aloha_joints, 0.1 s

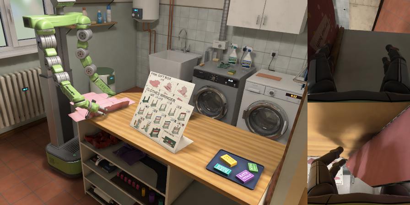R joints 21 28 21 36 94 -127 -154, 580 -190 882, 2 78 -62, -100 0 -3, 73, tips 19 -45 147, 18 44 147, -18 44 147, -18 -44 147. L joints 24 -12 22 35 116 -115 -95, 335 44 744, 22 -97 -10, -7 9 -99, 126, tips 19 74 146, 18 -74 146, -18 -74 146, -18 74 147. Torso joints 749. Base. Camera 1712 -1410 1739, -44 79 -43, 86 50 4
[0.424, -0.217, 0.390, 0.613, 2.021, -2.005, -1.660, 1.00, 0.019, 0.074, 0.146, 0.018, -0.074, 0.146, -0.018, -0.074, 0.146, -0.018, 0.074, 0.147, 0.366, 0.489, 0.363, 0.623, 1.636, -2.209, -2.692, 0.58, 0.019, -0.045, 0.147, 0.018, 0.044, 0.147, -0.018, 0.044, 0.147, -0.018, -0.044, 0.147, 0.749, 0.000, 0.000, 0.000]

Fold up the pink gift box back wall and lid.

[0.172, -0.301, 0.391, 0.697, 2.133, -1.753, -1.795, 1.00, 0.019, 0.073, 0.147, 0.018, -0.073, 0.147, -0.018, -0.074, 0.146, -0.018, 0.074, 0.147, 0.366, 0.488, 0.345, 0.630, 1.617, -2.189, -2.729, 0.57, 0.019, -0.044, 0.146, 0.018, 0.043, 0.148, -0.018, 0.044, 0.147, -0.018, -0.044, 0.147, 0.749, 0.000, 0.000, 0.000]
